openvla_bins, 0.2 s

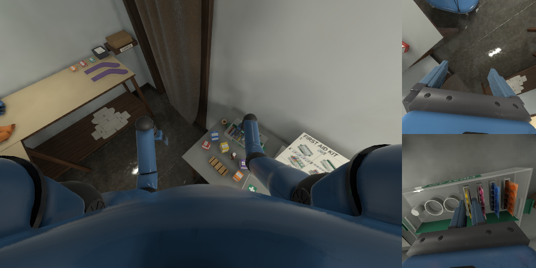R 297 18 1006, 1 47 88, -75 -59 32, 16. L -259 53 812, -1 43 90, -100 2 -2, 94. Base. Camera 938, 0 -47 -88

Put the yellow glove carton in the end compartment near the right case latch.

128 127 126 128 128 128 44 128 128 128 128 128 128 255 128 128 128
